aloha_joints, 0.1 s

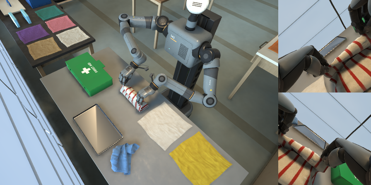R joints 68 67 -70 125 -151 70 -96, 545 -92 120, 32 2 -95, 95 2 32, 0, tips 16 49 120, 24 55 124, 6 54 125, -13 49 121. L joints 23 42 -47 126 -1 -75 62, 551 87 105, 31 -3 -95, -95 8 -31, 0, tips 16 -38 124, 24 -51 125, 6 -50 124, -13 -48 121. Torso joints 631. Base. Camera 1004 603 1106, -40 -46 -80, -78 63 3
[0.403, 0.731, -0.819, 2.199, -0.023, -1.309, 1.087, 0.00, 0.016, -0.038, 0.124, 0.024, -0.051, 0.125, 0.006, -0.050, 0.124, -0.013, -0.048, 0.121, 1.182, 1.164, -1.221, 2.179, -2.630, 1.228, -1.668, 0.00, 0.016, 0.049, 0.120, 0.024, 0.055, 0.124, 0.006, 0.054, 0.125, -0.013, 0.049, 0.121, 0.631, 0.000, 0.000, 0.000]

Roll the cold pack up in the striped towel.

[0.327, 0.749, -0.852, 2.249, -0.153, -1.280, 1.126, 0.01, 0.021, -0.071, 0.108, 0.022, -0.030, 0.115, 0.006, -0.042, 0.120, -0.013, -0.049, 0.121, 1.143, 1.166, -1.247, 2.278, -2.758, 1.296, -1.590, 0.00, 0.021, 0.070, 0.108, 0.023, 0.038, 0.116, 0.006, 0.044, 0.120, -0.013, 0.049, 0.121, 0.631, 0.000, 0.000, 0.000]
